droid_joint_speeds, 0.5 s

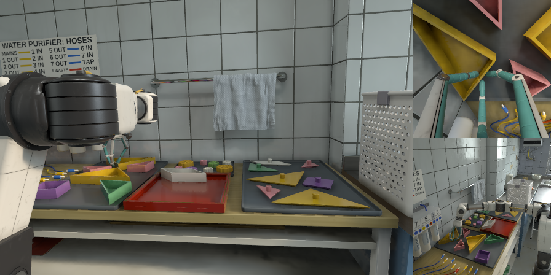R joints 93 -2 -87 32 -90 72 78, 771 138 35, 23 23 -95, -72 70 0, 19, tips 0 -16 199, 14 8 200, -13 8 200. Torso joints 303. Base. Camera -361 -464 324, 98 13 -15, 12 -99 -4

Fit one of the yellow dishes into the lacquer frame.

[0.00, -0.01, 0.00, -0.01, 0.00, 0.00, -0.01, 0.89, 0.000, 0.000, 0.000, 0.000, 0.000, 0.000, 0.000, 0.000, 0.000, 0.000, 0.000, 0.000, 0.000]
